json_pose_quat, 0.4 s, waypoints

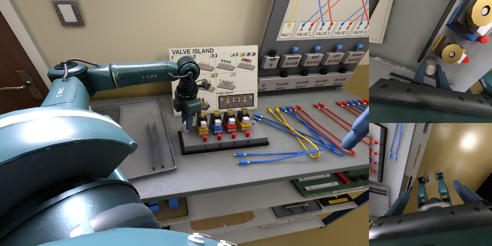R 349 -51 1206, 0 0 -100, 0 -100 0, 110. L 408 376 976, 0 0 -100, -32 -95 0, 24. Base. Head 46 40. Camera 89 61 1355, 54 55 -64, 72 -70 0
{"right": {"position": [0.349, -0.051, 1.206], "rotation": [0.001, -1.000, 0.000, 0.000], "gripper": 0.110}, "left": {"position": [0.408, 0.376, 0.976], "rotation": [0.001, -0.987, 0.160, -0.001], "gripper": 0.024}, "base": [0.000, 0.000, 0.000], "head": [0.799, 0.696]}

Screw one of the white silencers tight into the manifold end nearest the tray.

{"left": {"position": [0.407, 0.376, 0.976], "rotation": [0.001, -0.986, 0.168, -0.001], "gripper": 0.039}, "head": [0.797, 0.696]}
